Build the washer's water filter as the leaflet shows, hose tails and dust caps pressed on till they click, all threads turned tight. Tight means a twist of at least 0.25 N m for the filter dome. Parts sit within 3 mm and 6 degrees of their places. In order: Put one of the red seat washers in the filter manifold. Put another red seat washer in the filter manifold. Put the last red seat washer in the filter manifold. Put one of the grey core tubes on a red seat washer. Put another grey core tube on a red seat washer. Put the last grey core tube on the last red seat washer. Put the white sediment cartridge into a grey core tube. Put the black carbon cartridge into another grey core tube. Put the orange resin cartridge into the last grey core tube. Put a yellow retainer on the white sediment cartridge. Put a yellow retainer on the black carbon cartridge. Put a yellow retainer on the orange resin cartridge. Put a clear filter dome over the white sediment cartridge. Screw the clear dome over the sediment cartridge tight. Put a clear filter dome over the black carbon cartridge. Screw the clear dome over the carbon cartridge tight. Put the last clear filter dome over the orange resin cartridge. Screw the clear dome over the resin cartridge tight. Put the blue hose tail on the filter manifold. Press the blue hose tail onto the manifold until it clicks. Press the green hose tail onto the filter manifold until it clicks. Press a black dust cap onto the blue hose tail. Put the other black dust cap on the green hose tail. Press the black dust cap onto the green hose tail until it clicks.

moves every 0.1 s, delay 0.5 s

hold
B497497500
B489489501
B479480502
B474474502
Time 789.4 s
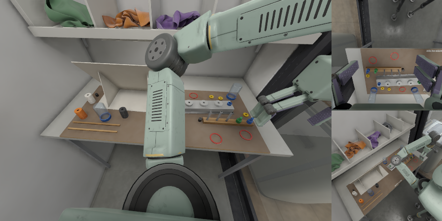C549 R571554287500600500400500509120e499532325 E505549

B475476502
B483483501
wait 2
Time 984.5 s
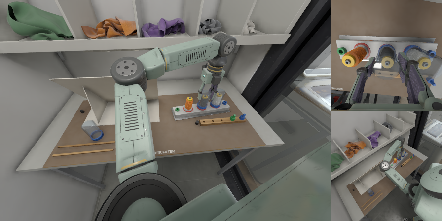C548 R552593363500600500599500512052e471544326 E476547

R501503500500554500500
R502503500500553500500e501506502
R502503500500554500500e501499500
R501502500500553500500
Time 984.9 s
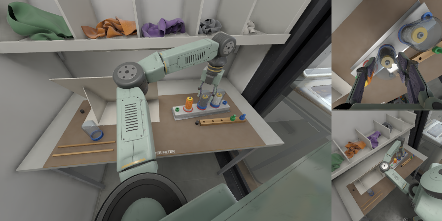C548 R552593364500600500580500439052e471549327 E476547

R501502499500553500500
R501502499500553500500e501501501
R502502499500554500500e501495499
R501502499500554500500
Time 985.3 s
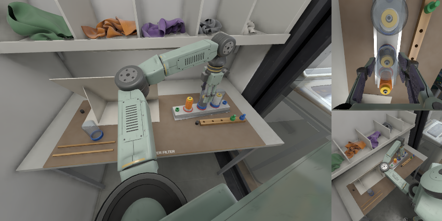C548 R552593364500600500514500401052e471552328 E476547

R501502499500553500500
R501502499500554500500
R501502499500553500500e501495499
R501502499500553500500
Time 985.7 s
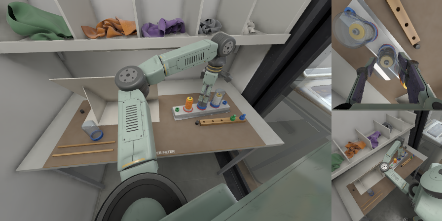C548 R552594364500600500441500419052e471552328 E476547

R501502499500553500500
R500502499500553500500
R500501499500553500500
R500501499500550500500
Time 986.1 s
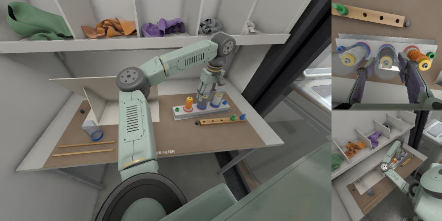C548 R552594364500600500401500485052e471553329 E476547

R500501499500532500500
hold
hold
hold
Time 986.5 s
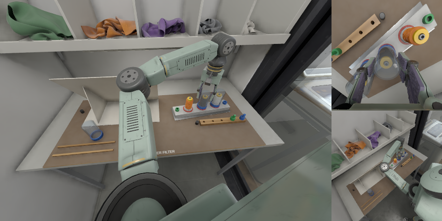C548 R552594364500600500418500558052e471553329 E476547

R500501499500500500510
R500501499500495500500
R500501499500478500500
R500500500500459500500
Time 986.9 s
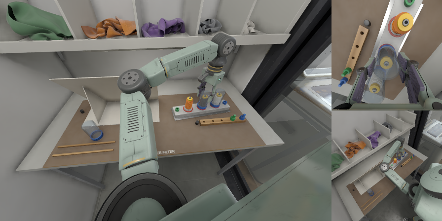C548 R552594364500600500445500584052e472555329 E476547

R500500500500450500500
R500500501500449500500
R500500500500449500500
R500500500500449500500
R500500500500448500500
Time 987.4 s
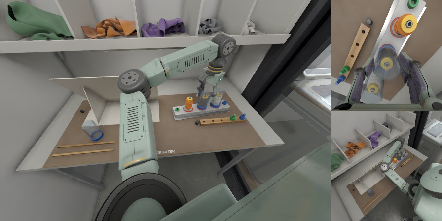C548 R552594363500600500435500576063e472555329 E476547

R500500500500449500500
R500500500500448500500
R500500500500449500500
R500499500500450500500
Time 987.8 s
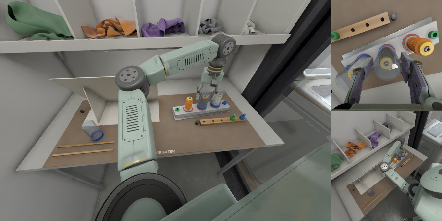C548 R552594363500600500401500511062e471551328 E476547

R500500500500448500500
R500500500500448500500
R500500500500449500500
R500500500500448500500e500499500
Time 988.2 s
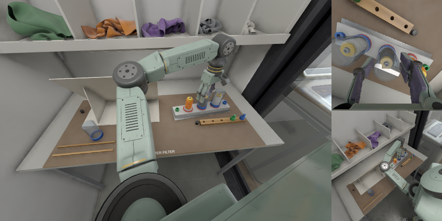C548 R552594363500600500421500438062e471547327 E476547

R499500500500450500500
R500500500500449500500e500498499
R500500500500449500500e500503501
R500500500500450500500
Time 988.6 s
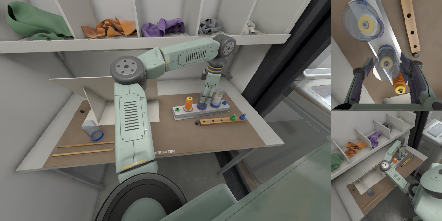C548 R552594363500600500484500401062e471543325 E476547

R500500501500448500500e500502501
R500500500500448500500e500504502
R500501500500449500500
R500500500500450500500e500498499
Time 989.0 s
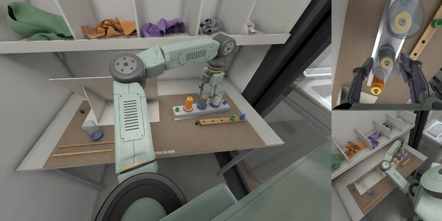C548 R552594363500600500558500418062e471541325 E476547

R500499499500453500485e499504501
R500500500500467500500
R500500500500485500500
hold
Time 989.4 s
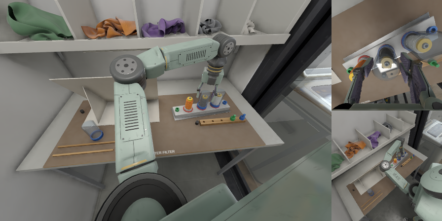C548 R552594364500600500598500481062e471543325 E476547

R501500500
hold
R501500500500501500494
R501500500500502500500
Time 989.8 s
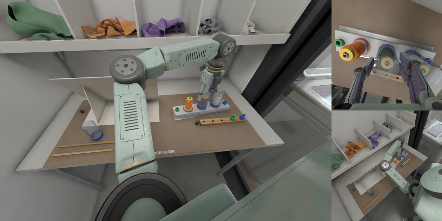C548 R552594363500600500590500543056e471542325 E476547

R501502500500508500500
R501504500500517500500
R501504500500532500500
R501504500500547500500
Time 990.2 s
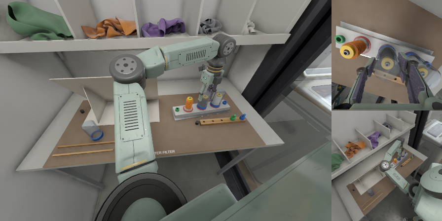C548 R552594364500600500588500547052e471542325 E476547

R501504500500553500500
R501504500500555500500
R501504500500555500500
R501504500500555500500
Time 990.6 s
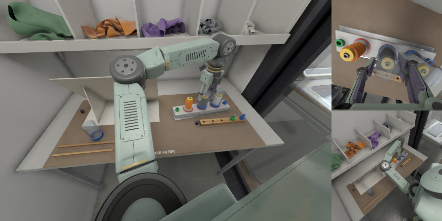C547 R552594364500600500593500537052e471543325 E476547

R501504499500555500500
R501504499500556500500
R501504499500556500500
R501504499500556500500e501502501
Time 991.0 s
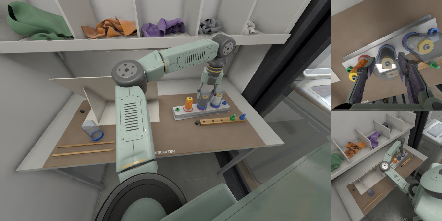C548 R552594364500600500594500465052e471547327 E476547

R501504499500556500500e500499500
R501504499500556500500
R501503499500556500500
R501503499500556500500e501499500
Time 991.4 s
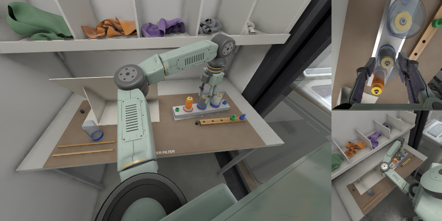C548 R552594364500600500540500408052e471551328 E476547

R501503499500556500500
R501503499500556500500
R500503499500555500500
R500503499500555500500e500495499
